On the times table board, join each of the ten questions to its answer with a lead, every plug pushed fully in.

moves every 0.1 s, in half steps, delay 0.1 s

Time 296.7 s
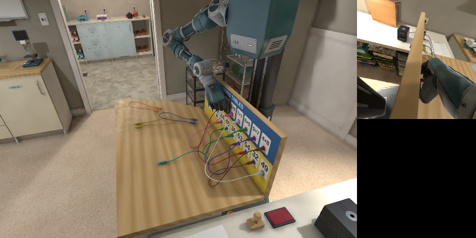C533 R549630461539592502507500400000t512536605i519555608m506545562r490543556l478542551e490568554

R501500496500492500500
R501500496
hold
hold
Rt505516490i503484489
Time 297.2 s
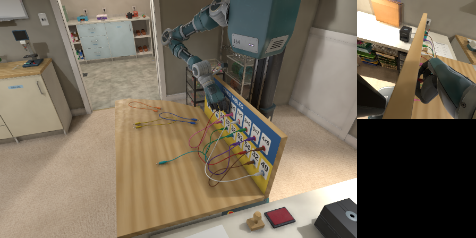C533 R548630461539592504511500401000t513536606i519555608m506545562r490543556l478542551e488566553

Rt502506497i501494497
Rt500499500i499500500
Rt500499500i500501500
Rt500498500i500502500
Rt500498500i500502500
Rt501494501i499507499m500499502r500499501l500499501
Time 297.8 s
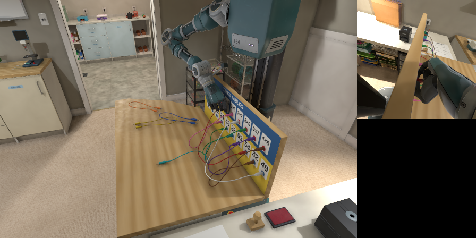C533 R548630461539592504511499401002t513534606i519557609m506545562r490543556l478542551e488566552

Rt503490502i499509499m500499506r500500503
Rt504493501m500498507r500498506l501498505
Rt503499499m500499507r500499503l501499503
R500498500t502503499m500500505r500497504l501499506
R488486496m500501504r500498504
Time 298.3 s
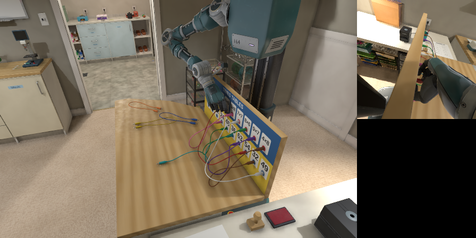C533 R548630460539592504511499401015t516525607i518566608m506543570r490541561l479540555e488567552

R471476495l500499504
R450480507501504498500
R437494527500510497500i500499500r500501501
R442528556501516496500r500501501
R456560577501518496500
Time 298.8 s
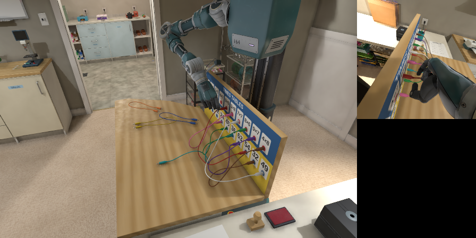C533 R538626462540591503508499400012t517528606i518567608m506544574r490540565l479539560e486557557

R468572581501518496500
R474566573499518494500e513462525
R478554561499516494500
R481540545500512497500
R486530535501508498500
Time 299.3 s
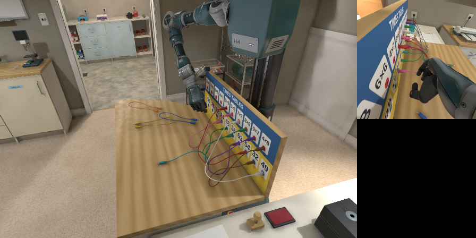C533 R529641481545589496492499400012t517528606i518566608m506544574r490540566l479539560e491546566

R491526528501506498500
R494524528500508497500
R493524530498508499500
R490526533498508499500
R485532539500510497500
